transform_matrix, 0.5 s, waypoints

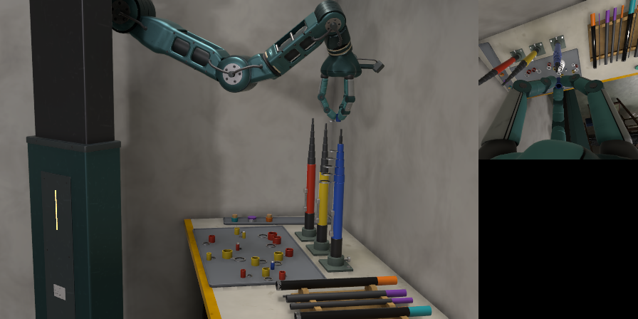R 303 -509 402, -1 1 -100, -100 -1 0, 8, tips 0 -12 152, 11 7 151, -10 6 152. Base. Camera -1062 -1232 548, 79 59 -17, 61 -80 1
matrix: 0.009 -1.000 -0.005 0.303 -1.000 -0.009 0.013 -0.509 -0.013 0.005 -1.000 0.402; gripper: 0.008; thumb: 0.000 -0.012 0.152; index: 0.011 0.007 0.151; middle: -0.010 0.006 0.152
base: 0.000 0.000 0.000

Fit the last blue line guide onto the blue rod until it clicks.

matrix: 0.015 -1.000 -0.002 0.309 -1.000 -0.015 0.005 -0.514 -0.005 0.002 -1.000 0.392; gripper: 0.000; thumb: 0.000 -0.006 0.149; index: 0.003 0.001 0.147; middle: -0.001 0.002 0.147
base: 0.000 0.000 0.001
